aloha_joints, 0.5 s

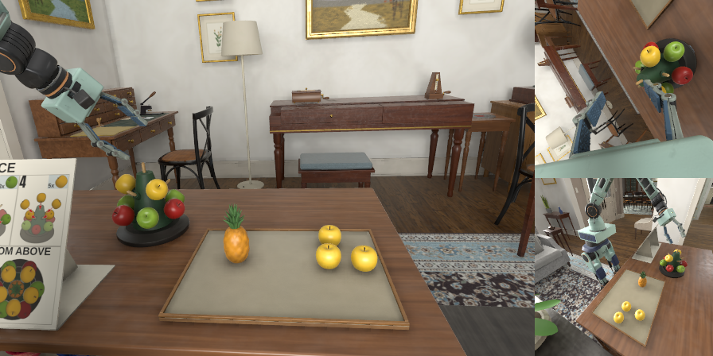R joints -32 32 -14 108 -74 25 20, 651 78 266, 64 -31 -70, -65 26 -71, 84. Torso joints 423. Base. Camera -77 -361 417, 93 14 -33, 14 -99 -5
[-0.554, 0.564, -0.246, 1.884, -1.296, 0.443, 0.355, 0.61, 0.423, 0.000, 0.000, 0.000]

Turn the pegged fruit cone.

[-0.070, 0.639, 0.208, 1.615, -0.653, 0.655, -0.579, 0.61, 0.423, 0.000, 0.000, 0.000]
